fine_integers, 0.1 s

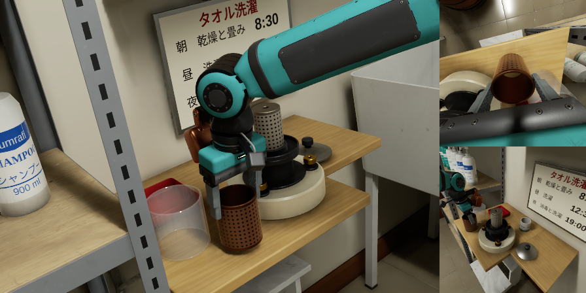R 632 234 94, 16 -1 -99, 8 100 0, 78. Camera 59 667 518, 74 -54 -40, -64 -75 -16
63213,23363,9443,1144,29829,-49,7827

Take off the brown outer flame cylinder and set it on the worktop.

63190,23343,8710,1147,29831,-44,6700
